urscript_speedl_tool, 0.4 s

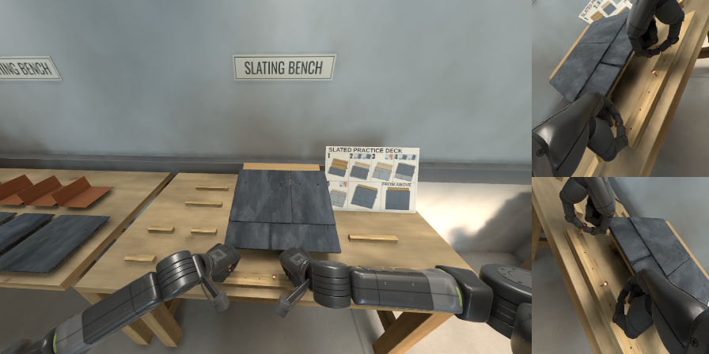R 70 543 297, 5 99 15, -49 -11 86, 0, tips 17 37 106, 19 51 108, 6 43 68, -9 41 61, -21 40 55. L -114 543 309, -3 99 17, -58 12 -81, 0, tips 18 -37 107, 19 -51 108, 7 -43 69, -10 -41 61, -21 -40 55. Base. Head 3 28. Camera 1367, 0 53 85, 100 0 0

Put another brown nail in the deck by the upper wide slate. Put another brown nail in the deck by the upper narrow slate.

speedl(in_tool([-0.019, 0.010, -0.052, 0.00, 0.00, 0.00]), a=5) # right
rq_move(255) # right
set_thumb([0.000, 0.000, 0.000]) # right
set_index([0.000, 0.000, 0.000]) # right
set_middle([0.000, 0.000, 0.000]) # right
set_ring([0.000, 0.000, 0.000]) # right
set_little([0.000, 0.000, 0.000]) # right
speedl(in_tool([-0.010, -0.014, -0.053, 0.00, 0.00, 0.00]), a=5) # left
rq_move(254) # left
set_thumb([0.000, 0.000, 0.000]) # left
set_index([0.000, 0.000, 0.000]) # left
set_middle([0.000, 0.000, 0.000]) # left
set_ring([0.000, 0.000, -0.003]) # left
set_little([0.000, 0.000, 0.000]) # left
set_base([0.000, 0.000, 0.000])
set_head([0.00, 0.00])
